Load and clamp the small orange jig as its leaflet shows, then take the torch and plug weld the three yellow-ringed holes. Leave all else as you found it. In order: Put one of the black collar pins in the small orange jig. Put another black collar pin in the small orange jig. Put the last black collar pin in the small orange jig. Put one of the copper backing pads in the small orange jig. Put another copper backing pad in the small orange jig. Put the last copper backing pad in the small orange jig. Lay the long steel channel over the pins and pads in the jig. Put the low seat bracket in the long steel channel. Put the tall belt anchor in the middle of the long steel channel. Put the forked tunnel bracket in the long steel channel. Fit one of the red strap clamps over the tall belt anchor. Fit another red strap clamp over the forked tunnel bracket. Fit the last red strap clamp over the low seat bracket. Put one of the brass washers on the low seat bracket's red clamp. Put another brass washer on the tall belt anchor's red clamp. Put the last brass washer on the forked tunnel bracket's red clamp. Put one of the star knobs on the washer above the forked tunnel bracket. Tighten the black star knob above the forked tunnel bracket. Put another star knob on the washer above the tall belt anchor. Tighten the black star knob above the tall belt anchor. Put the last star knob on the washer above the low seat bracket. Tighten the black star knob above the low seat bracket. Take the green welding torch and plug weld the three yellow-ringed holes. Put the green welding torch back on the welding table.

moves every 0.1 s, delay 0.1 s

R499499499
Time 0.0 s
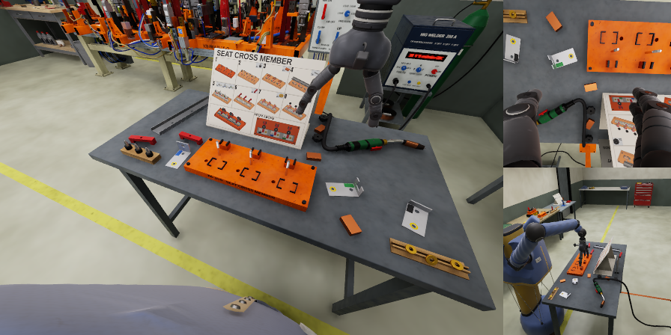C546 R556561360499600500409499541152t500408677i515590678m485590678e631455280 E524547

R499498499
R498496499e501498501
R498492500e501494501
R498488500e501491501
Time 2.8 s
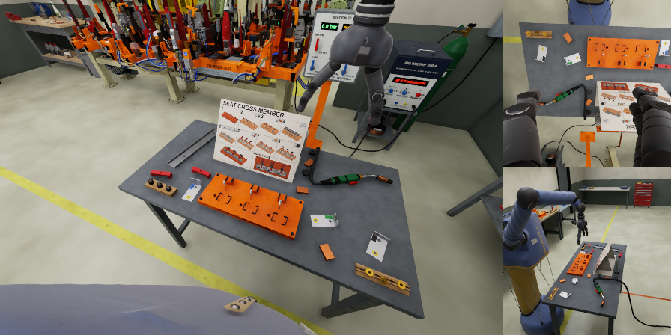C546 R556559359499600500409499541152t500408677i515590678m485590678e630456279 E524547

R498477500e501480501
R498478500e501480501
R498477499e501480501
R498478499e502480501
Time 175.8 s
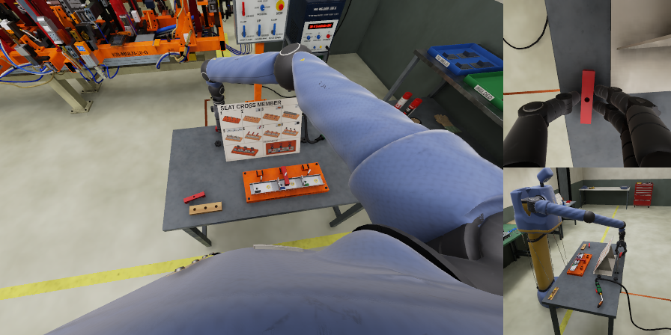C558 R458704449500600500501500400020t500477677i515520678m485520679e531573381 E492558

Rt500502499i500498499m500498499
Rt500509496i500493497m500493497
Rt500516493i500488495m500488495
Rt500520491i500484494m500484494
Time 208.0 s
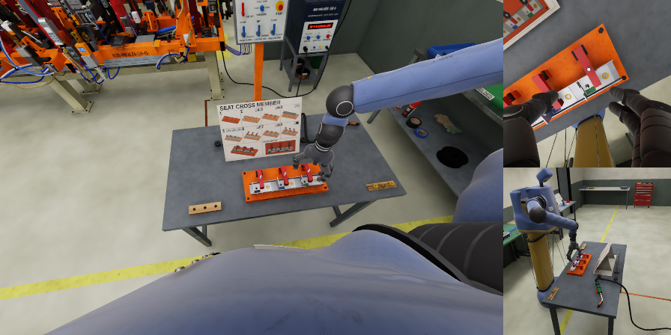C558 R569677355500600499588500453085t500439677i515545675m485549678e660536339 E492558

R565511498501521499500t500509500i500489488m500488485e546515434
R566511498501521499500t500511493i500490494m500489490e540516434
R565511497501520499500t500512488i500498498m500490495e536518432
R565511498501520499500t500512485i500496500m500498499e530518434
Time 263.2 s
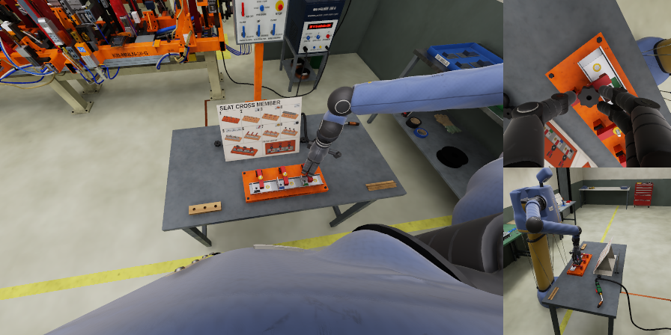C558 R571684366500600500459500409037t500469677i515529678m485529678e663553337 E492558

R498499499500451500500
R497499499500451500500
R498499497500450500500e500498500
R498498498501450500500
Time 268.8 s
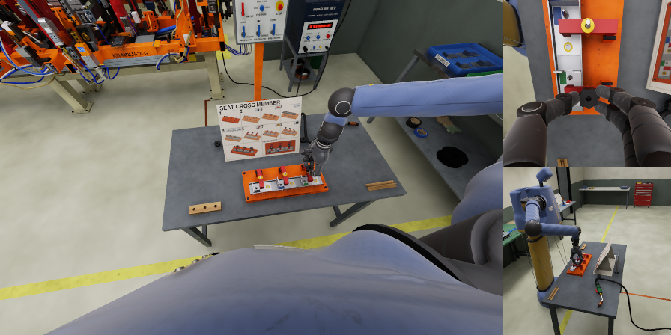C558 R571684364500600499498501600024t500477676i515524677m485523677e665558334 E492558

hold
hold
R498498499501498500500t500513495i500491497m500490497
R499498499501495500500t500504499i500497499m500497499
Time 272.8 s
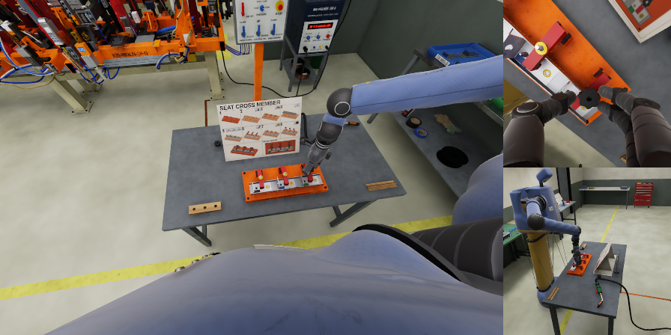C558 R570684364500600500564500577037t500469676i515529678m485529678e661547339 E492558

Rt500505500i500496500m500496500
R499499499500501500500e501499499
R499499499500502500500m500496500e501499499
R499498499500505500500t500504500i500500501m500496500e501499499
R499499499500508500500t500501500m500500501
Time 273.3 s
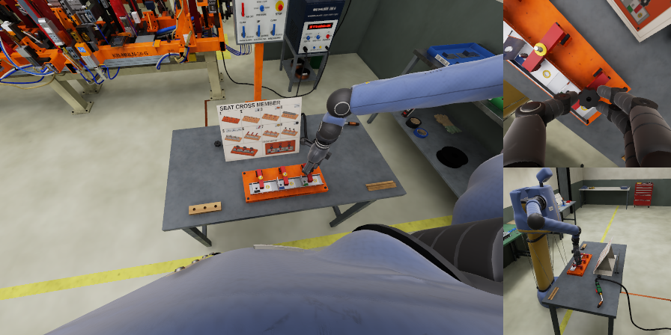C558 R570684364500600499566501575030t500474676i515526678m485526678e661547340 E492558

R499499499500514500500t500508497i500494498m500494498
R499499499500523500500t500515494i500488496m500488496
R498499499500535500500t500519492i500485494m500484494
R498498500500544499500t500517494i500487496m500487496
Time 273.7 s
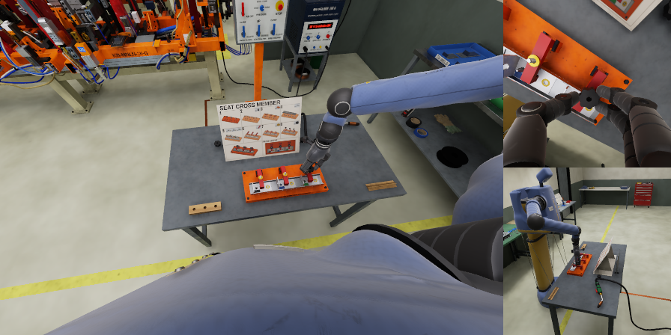C558 R570684364499600499583501556025t500476675i515525677m485524677e661547339 E492558

R498498500500548499500t500517494i500486496m500486496
R498498500500549500500e503501498
R499498500500550500500
R499498500500550500500
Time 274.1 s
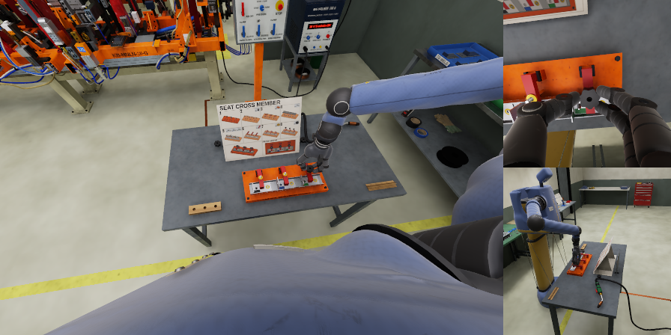C558 R570684365500600499599500489025t500477676i515525677m485524678e661549339 E492558

R499498500500549500500
R499498500500549500500e502502497
R499498499500549499500
R499498499500549499500
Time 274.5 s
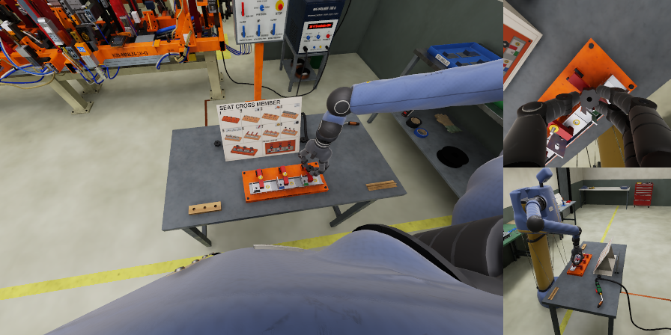C558 R570684366500600500568500426025t500477676i515525678m485524678e662550338 E492558

R499498499500549500500e505503495
R499498499500549500500
R499498499500550500500
R499498499500550500500
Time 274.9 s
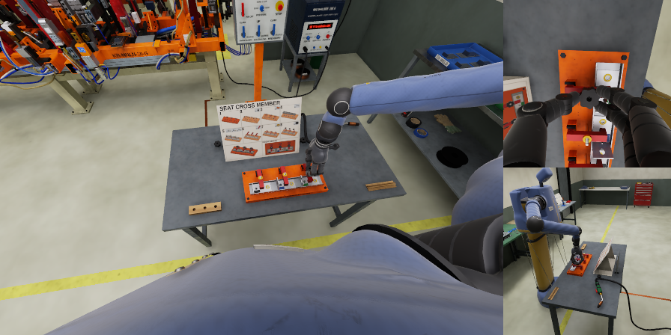C558 R570685366500600500503500400025t500477676i515525678m485524678e662552338 E492558

R499498499500549500500e503503496
R499498499500549500500
R498498499500549500500
R498498499500549500500e503504496
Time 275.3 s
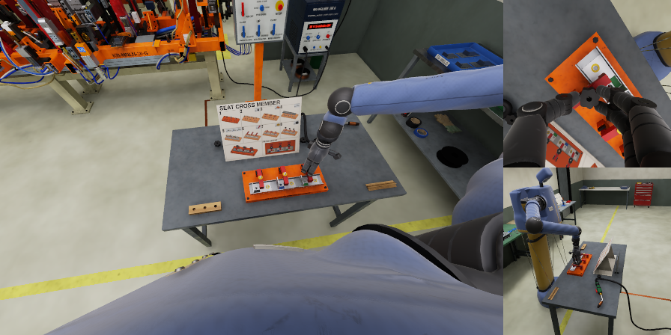C558 R571685366500600500436500423025t500477676i515525678m485524678e663553336 E492558

R498498499500549500500
R498498499500549500500
R498498499500550500500e504502496
R498498499500549500500
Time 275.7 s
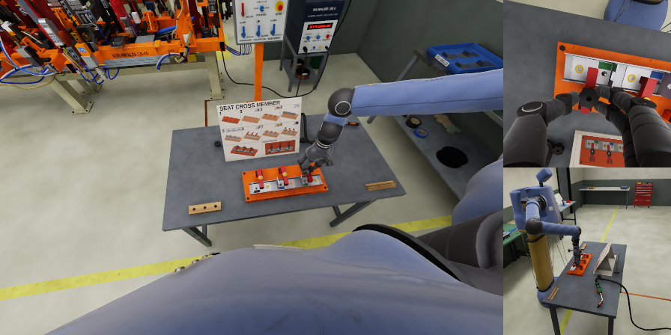C558 R571685365500600500401500483024t500477676i515524678m485524678e664555335 E492558

R498498499500549500500
R498498499500550500500e503503496
R498498499500549500500
R498498499500549500500
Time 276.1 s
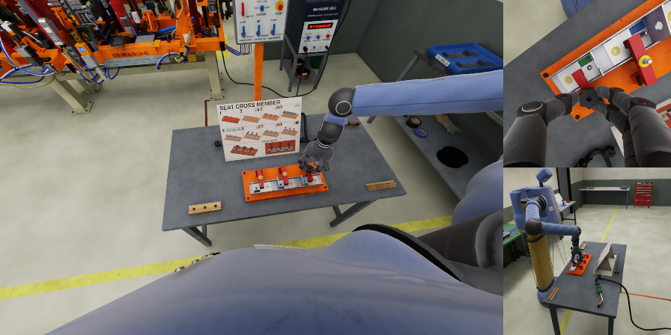C558 R571685365500600499415500553025t500476676i515524678m485523678e664556335 E492558

R498498499500549500500e502505496
R498498499500549500500
R497498499500550500500e502503497
R498498499501544500500
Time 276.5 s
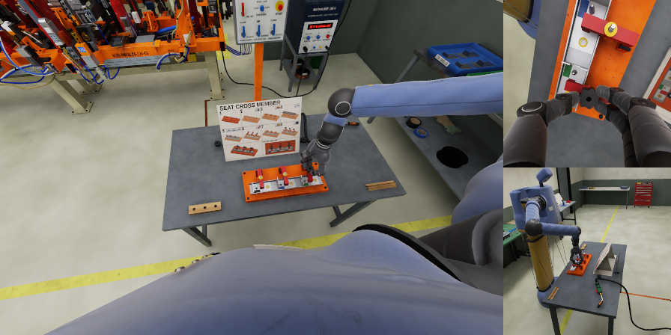C558 R571685364500600499470501595024t500476676i515524678m485523678e665558334 E492558

R498498499501526500500
hold
hold
R499498500500497500500t500516494i500489497m500488496
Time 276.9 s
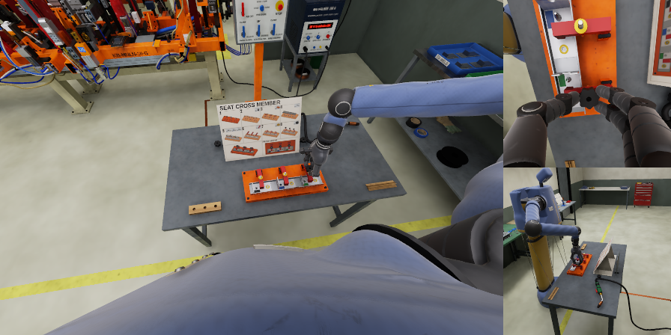C558 R571685364500600500502500600024t500477676i515524678m485523678e665559334 E492558

R499498500500495500500t500507497i500495498m500494498
R499498499500489500500t500499500i500501500m500501500
R499498499500481500500t500498500i500502500m500502500
R500499500500468500500t500498500i500503500m500503500e501496499
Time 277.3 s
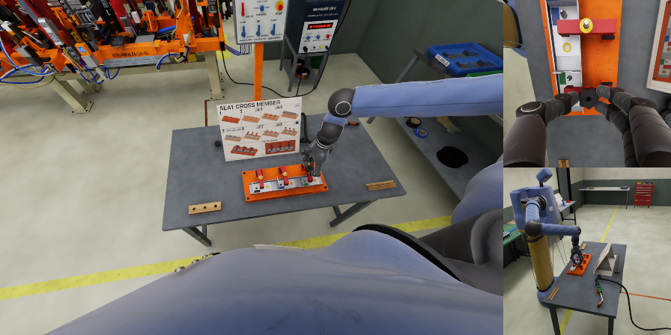C558 R571684364500600500491500600027t500475676i515525678m485524678e665558334 E492558

R500499500501457500500t500497500i500504500m500504500
R500498500501452500500i500503500
R500498499500450500500i500501500e501497499
R500498500500450500500t500498500
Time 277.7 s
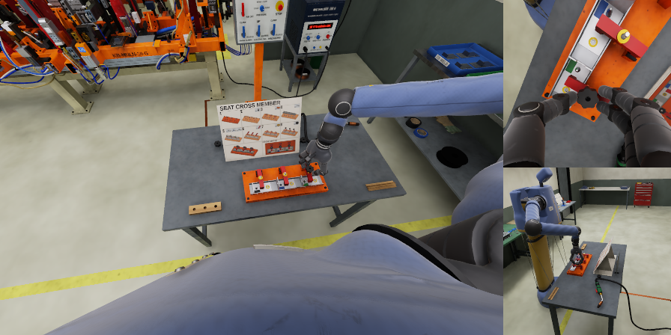C558 R571685365500600500435500576034t500472676i515529678m485528678e665558334 E492558

R499499501500450500500i500501500
R500499500500450500500m500501500e500497500
R499499500501450500500t500499500
R499498500501451500500e499497500
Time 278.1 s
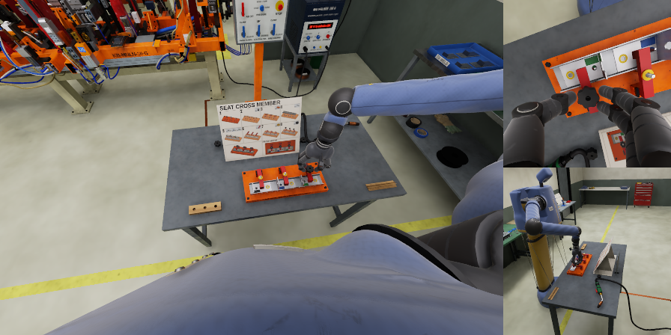C558 R571685365500600499401500513037t500470676i515529678m485529678e664556335 E492558

R499498500500450500500
R498498500500450500500e500496501
R498499500501450500500
R498498500501450500500e500497500
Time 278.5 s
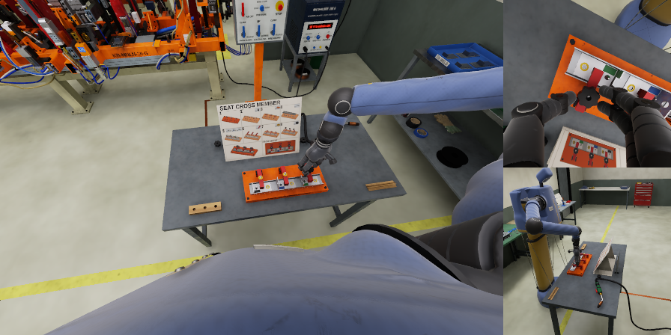C558 R571684366500600500417500444037t500469676i515530678m485529678e664554336 E492558

R498498499500451500500
R497499499500451500500e498497502
R497499499500450500500
R498498499501450500500e499497500
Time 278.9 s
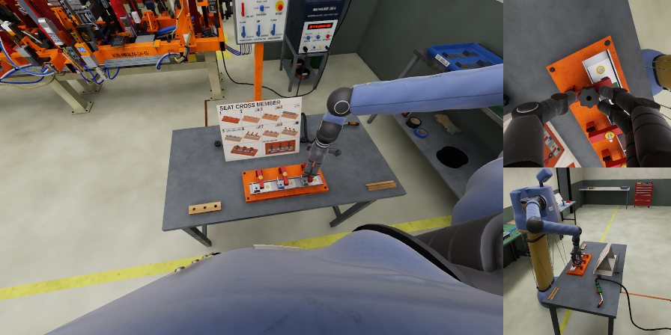C558 R570685366500600500475500403037t500469676i515530678m485530678e663553337 E492558

R498498498501451500500
R498499497500451500500e499496501
R498499498500450500500
R498498499500450500500
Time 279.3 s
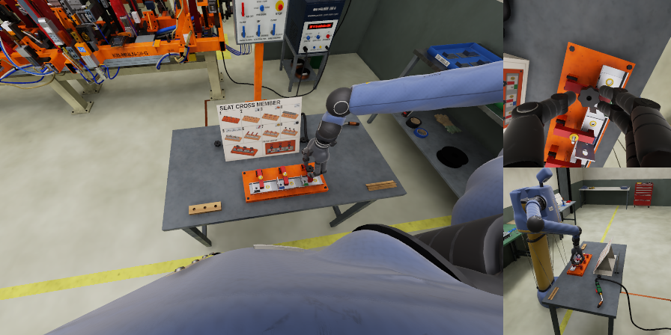C558 R570685366500600500546500411038t500469676i515530678m485530678e662551338 E492558

R499498498500451500500e502497499
R499498497500451501500
R499499497500450501500e502494499
R499499497501450500500
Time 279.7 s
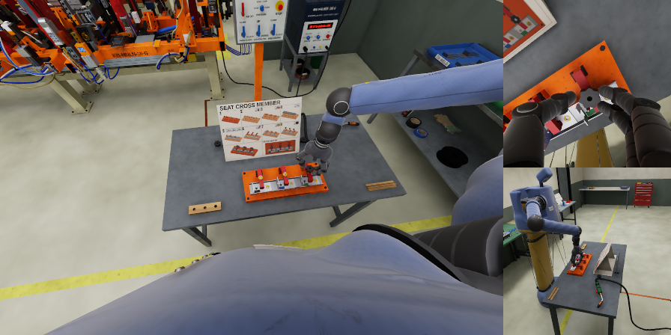C558 R570685365500600499593500464038t500469676i515530678m485530678e662550339 E492558

R499498498501450500500
R499498498500450500500e501497499
R500499498500450500500
R500499498500451500500
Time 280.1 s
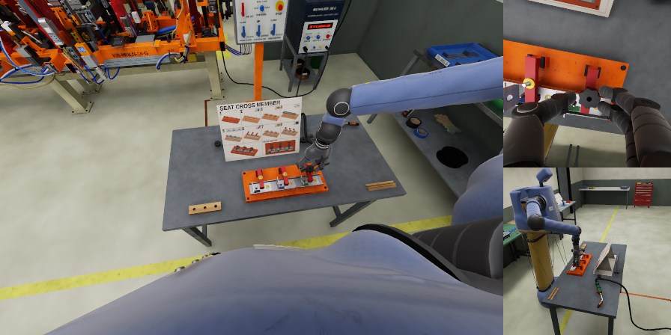C558 R570685365500600500594500535038t500469676i515530678m485530678e661549339 E492558

R501500497500455500500e501497499
R500498498500472500500
hold
hold
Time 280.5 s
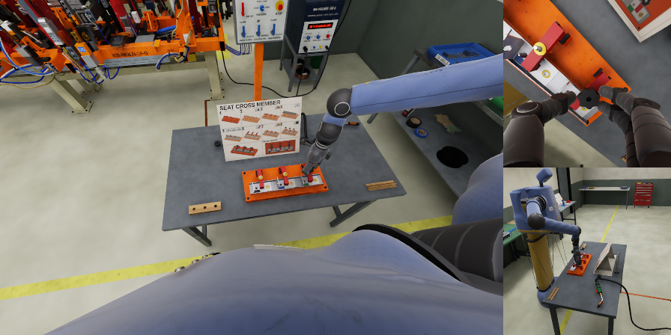C558 R570684364500600500564500577038t500469676i515530678m485530678e661546340 E492558

hold
R499499499500501500500t500504500i500495500m500495500
R499499499500502500500
R499499499500504500500t500504500
R499498499501508500500t500504500i500495500m500501500
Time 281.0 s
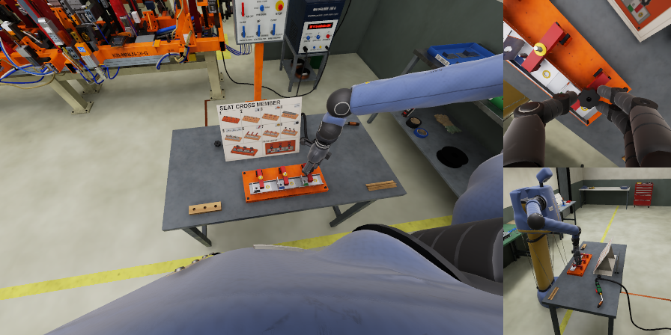C558 R570685364500600499566501576031t500473676i515526678m485527678e661546340 E492558

R499498499501514500500t500504500i500501500m500501500
R499498499500522500500t500501500i500499500m500499500
R498499499500533500500t500507498i500494498m500493498
R498499500500543500500t500513495i500487496m500487496e502503499
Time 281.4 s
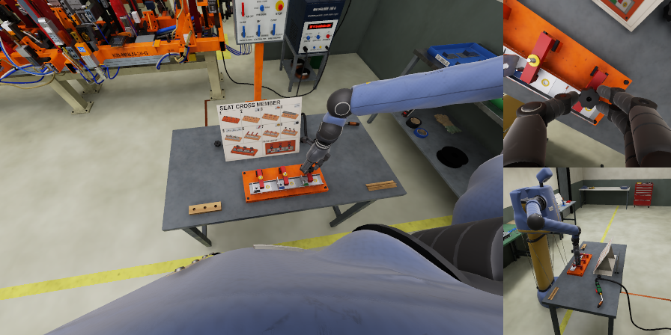C558 R570684364500600500582500557029t500475677i515526678m485527678e661547339 E492558

R499499500500548500500t500518492i500483494m500483494
R498498500500549500500t500517493m500484495
R498498500500550500500t500518493i500484495m500484495e502505497
R498498500500549500500
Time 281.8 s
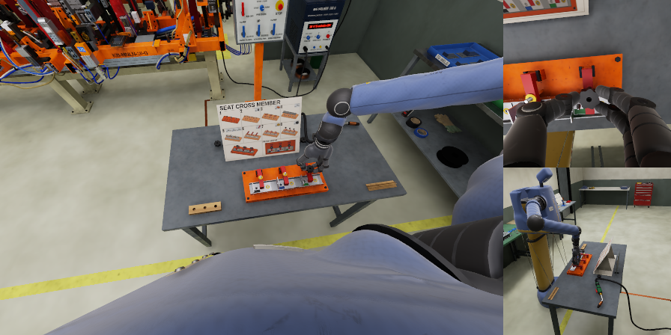C558 R570685365500600500600500491024t500477675i515524677m485524677e661549339 E492558

R498498500500549500500
R499498499500549500500
R499498499500550500500e502502497
R499498500500549500500
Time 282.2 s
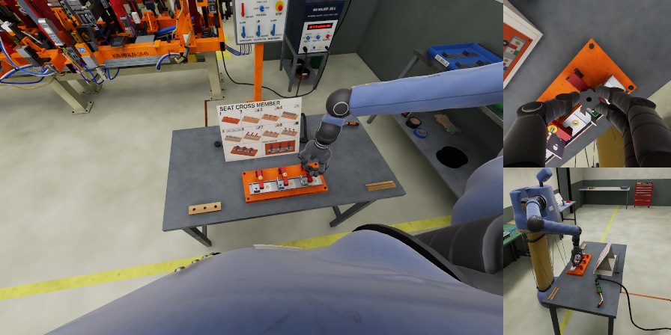C558 R570686365500600500569500428024t500477676i515523678m485524677e662552338 E492558

R498498500500549500500
R498498499500550500500e502504497
R498498499500549500500
R498498499500549500500
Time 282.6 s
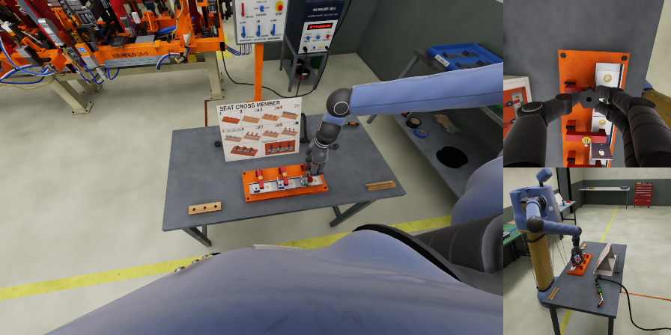C558 R570685366500600500504500400024t500477676i515523678m485524677e662552338 E492558

R499498499500549500500e505503495
R498498499500549500500
R498498500500549500500
R498498500500549500500e505504495
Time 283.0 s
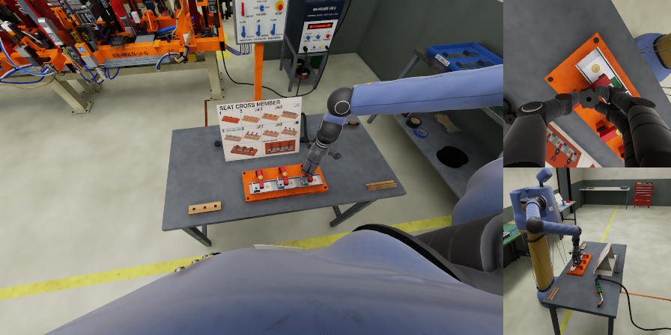C558 R571685365500600500438500422024t500477676i515523678m485524677e663553337 E492558

R498498499500549500500
R498498499500550500500e503503496
R498498499500550500500
R498498499501549500500
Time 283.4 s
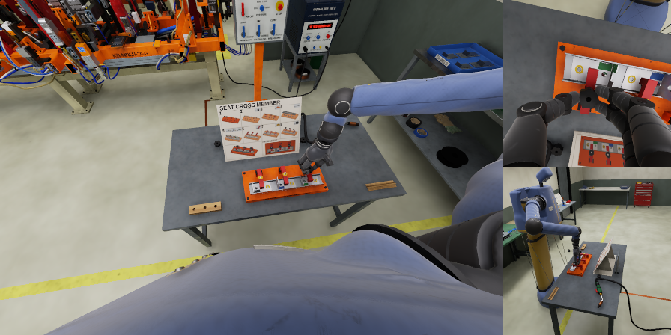C558 R571685365500600499402500482024t500476676i515523678m485523677e664555336 E492558

R498498499501549500500e504503495
R498498499500549500500
R498498500500549500500e502503497
R498498499500549500500
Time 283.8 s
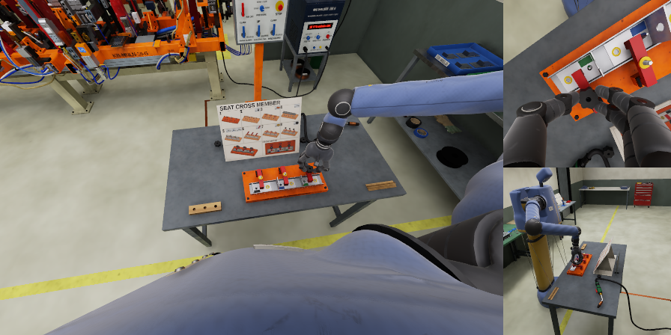C558 R571685365500600500414500551024t500476676i515523678m485523677e664557335 E492558

R498498499500549500500e502502497
R498498499500550500500
R498498499500549500500
R498498499500545500500e501504497
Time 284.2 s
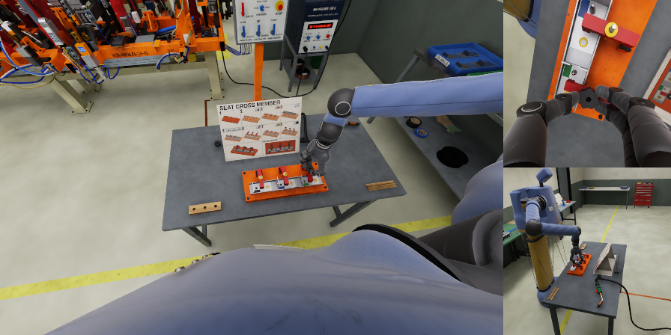C558 R571685364500600500469500595024t500476676i515523678m485523677e665558335 E492558

R499499499500528500500
hold
R499498499t500516494i500487496m500488497
Rt500518493i500486495m500487496
